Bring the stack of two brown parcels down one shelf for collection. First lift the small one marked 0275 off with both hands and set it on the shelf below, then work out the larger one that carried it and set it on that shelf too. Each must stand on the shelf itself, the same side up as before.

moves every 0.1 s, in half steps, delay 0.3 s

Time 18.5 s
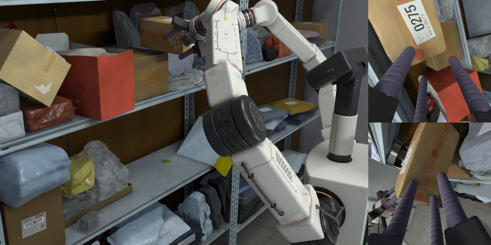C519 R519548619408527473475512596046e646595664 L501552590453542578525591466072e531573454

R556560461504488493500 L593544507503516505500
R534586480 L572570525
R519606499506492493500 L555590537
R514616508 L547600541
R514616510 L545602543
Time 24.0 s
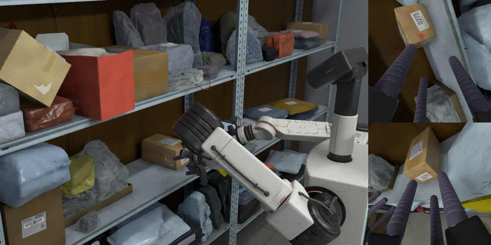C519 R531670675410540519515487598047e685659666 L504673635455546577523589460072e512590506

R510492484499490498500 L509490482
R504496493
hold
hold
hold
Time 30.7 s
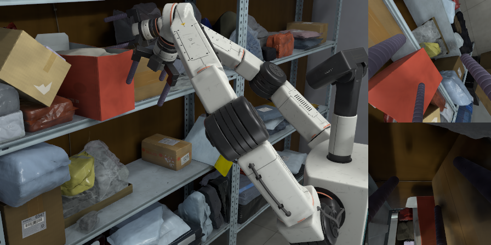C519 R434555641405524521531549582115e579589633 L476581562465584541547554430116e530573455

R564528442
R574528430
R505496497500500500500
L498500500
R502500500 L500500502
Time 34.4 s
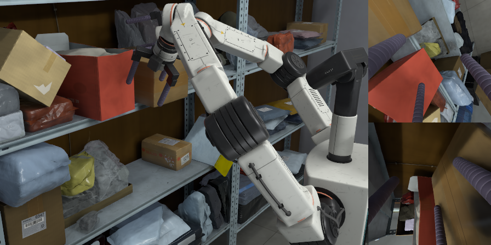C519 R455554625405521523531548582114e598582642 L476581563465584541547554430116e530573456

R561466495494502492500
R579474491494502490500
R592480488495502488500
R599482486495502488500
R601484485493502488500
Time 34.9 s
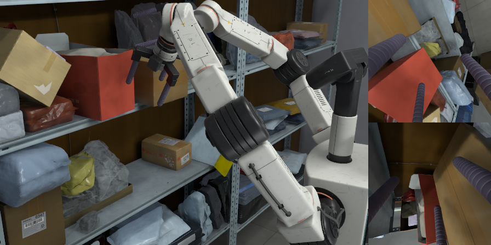C519 R464549623407529523535549580115e601579640 L476581562465584541547554430116e531573455

R601484485493502488500
R601484485493504486500
R601484487493504486500
R596492488493502488500
R585504489491504487500
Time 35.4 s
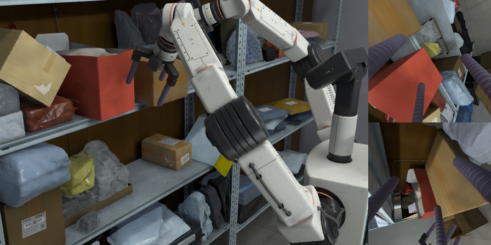C519 R490544619411539523541549576115e618574643 L476581563465584541547554430116e530573456

R566524494489506485500e518506511
R542548496486508482500e503514519
R522572504484510483500
R509586506482510483500
R502594509480512480500
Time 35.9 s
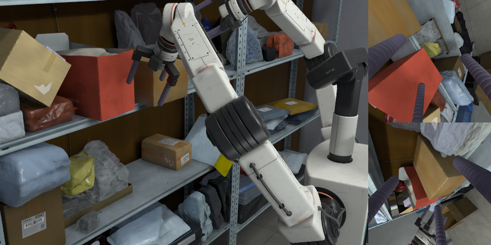C519 R513548617419554522552550569115e630574645 L476581563465584541547554430116e530573456

R500594508482512481500
R500590508484512483500
R502578507485512486500
R503558503488508489500
R502538500492506492500
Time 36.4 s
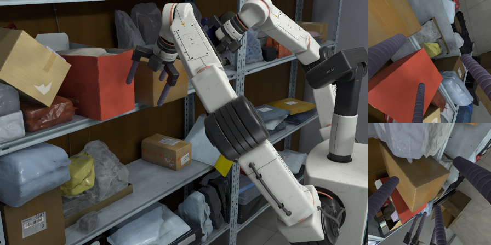C519 R514571619430568520566551555115e630578650 L476581563465584541547554430116e530573456

R502520500
hold
hold
hold
hold
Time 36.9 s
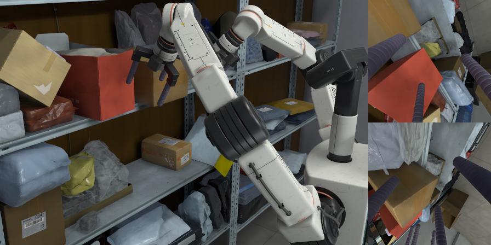C519 R514583620436575519573550547115e628581653 L476581563465584541547554430116e530573455

hold
R499498498
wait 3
R500498500500500502500 L502500507504498499500
R496500501499498504500 L502500517508494500500
R489500501498496508500 L502502532513490499500
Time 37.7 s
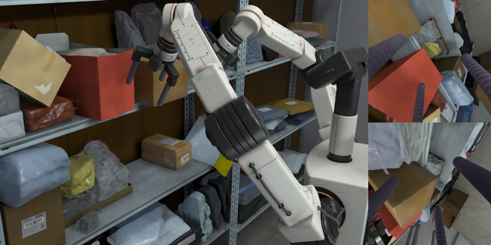C519 R514583620436575519573550547115e628581653 L476581563465584541547554430116e530573455

R483500502497496512500 L503504544519488497500
R476498504497496512500 L497504553522488495500
R469498507498494510500 L490502555522490495500
R465500508498496508500 L483502551515492498500
R467500508 L479500542508496500500
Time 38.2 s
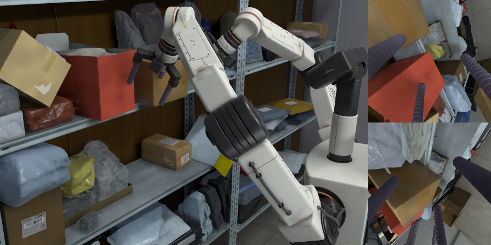C519 R511583620432571516569555548115e628584655 L476582569463580547553559439116e530573456

R474498506 L480498528504498499500e482506530
R481498503 L485496517
R487498503 L491498510
R494498500 L497498505
R496498499501500502500 L500498502
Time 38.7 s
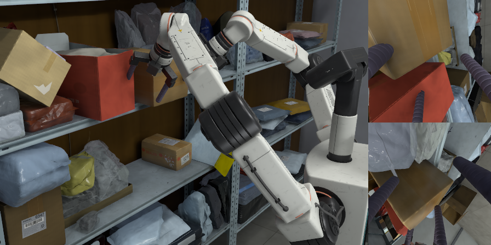C519 R501583623428568513565559548115e623586656 L471583583462576553558564450116e527573465

R498498500
hold
hold
R499500498 L501500502
R493500494 L507500506
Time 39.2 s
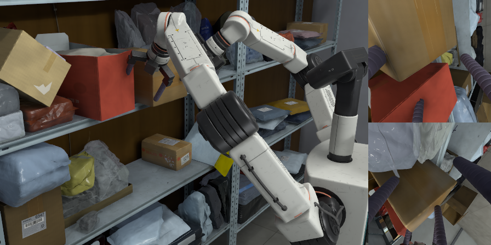C519 R500583623427567513564559549115e622586656 L470583584462576553558564450116e526573466

R490500489 L510500511
R491500487500500500500 L510500511
R490500489 L514500512
R487500484500498500500 L518500517
R486498482 L520498520501500502500
R485494478 L522494520
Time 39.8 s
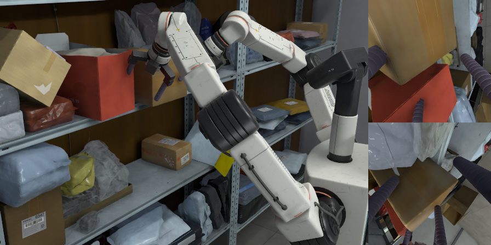C519 R499583622427568513564559549115e621585655 L470583585462576553559564451116e527573467

R486486474 L524488521
R487478472503496505500 L526478521
R491474471 L530472520
R493478471 L534476521505508505500
R491486471 L533482523
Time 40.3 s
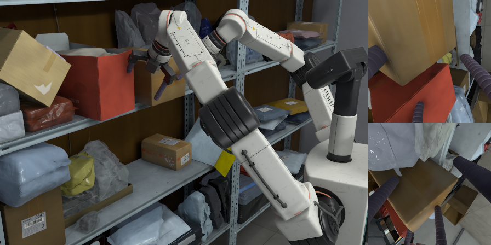C519 R497581622428568514565559547116e619584654 L469582585460577550561563452116e528571469

R490492473
hold
hold
hold
R490494473503492503500
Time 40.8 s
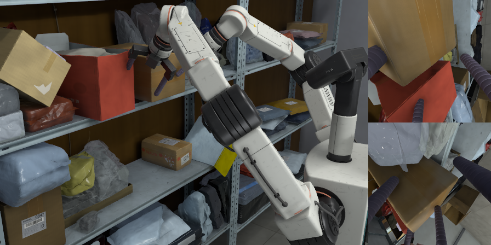C519 R497579621428568514565559547116e619583653 L469579584459576550561563452116e529571469

R493494469 L536494522
R501496463 L543494517
R514496454501492504500 L558492509503510503500
R531496442499492506500 L575490497
R549498430 L593490485
R564496421501488504500 L608490474505510503500
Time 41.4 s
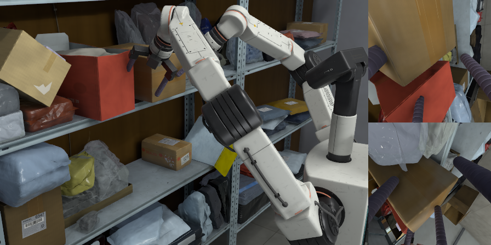C519 R498579620428568514565559547116e621583653 L471579583459577550561563453116e531570467

R569496417501486504500 L618492466507508504500
R573498416501486504500 L621494465
R575498416503488505500 L620496467508510502500
R573498418503488505500 L618498466508510502500
R570500419501486504500 L616500466510510502500
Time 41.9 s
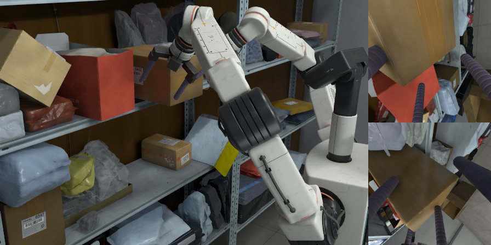C519 R517579607426567511563562547116e631583655 L490579570458576549562564454116e541569450

R569504425501486502500 L611502469
R560516435504488501500 L601516478508510502500
R548536448505492497500 L587536491
R533560467506494493500 L568558507503510503500
R521580483507496489500 L552578524
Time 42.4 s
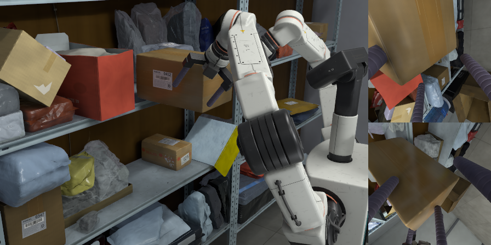C519 R539580593425566508560563549116e642584656 L514580555458575551562565457116e543576433

R512590495508496486500 L541590533
R511594499508496484500 L537594534503510503500
R511594497508498484500 L535594532501510502500
R513594497508498486500 L535594532
R505592503509496488500 L528592536
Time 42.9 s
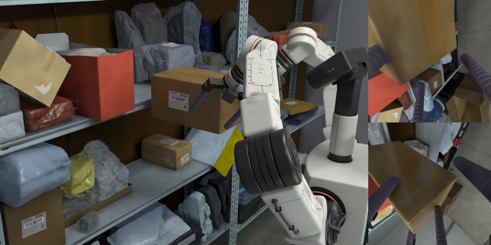C519 R548597592431572512567556548116e645587658 L522597554457574551563565457116e542580429

R496586509509494488500 L518584542503510505500
R479576517507492489500 L502574548
R462566527506492493500 L483564560
R443558535 L466554570
R432550540 L454546575
